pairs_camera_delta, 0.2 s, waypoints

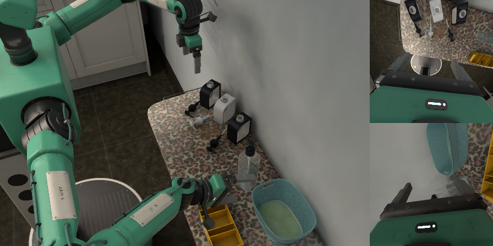R 171 199 1107, 88 2 47, -37 65 66, 110. L 23 -226 1329, 6 69 72, 34 67 -66, 110. Base. Camera 1882, -6 -69 -72

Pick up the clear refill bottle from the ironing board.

R: position x=+6 y=+0 z=+18 rotation rx=-12.6 ry=+1.9 rz=-11.8 | L: position x=+0 y=+0 z=+0 rotation rx=+0.0 ry=+0.1 rz=-0.1 | base forward=+0 left=+0 turn_left=+0.0
